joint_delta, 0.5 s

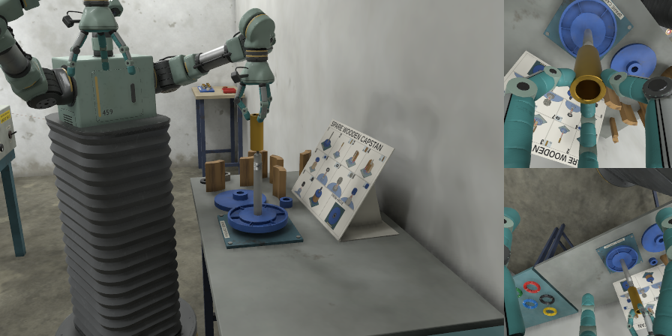R joints 128 36 -79 106 -104 142 116, 350 -157 486, 0 0 -100, 0 100 0, 142, tips 0 -82 147, 71 41 147, -71 41 147. L joints 112 29 -96 77 150 -123 130, 558 182 348, 0 0 -100, -77 -63 0, 30, tips 0 23 146, 20 -12 146, -20 -11 146. Torso joints 388. Base. Camera 1492 -688 599, -70 64 -30, 67 74 0

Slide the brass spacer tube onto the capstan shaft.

L492505502510488510499485t500477488i469516480m530517479 B500500500
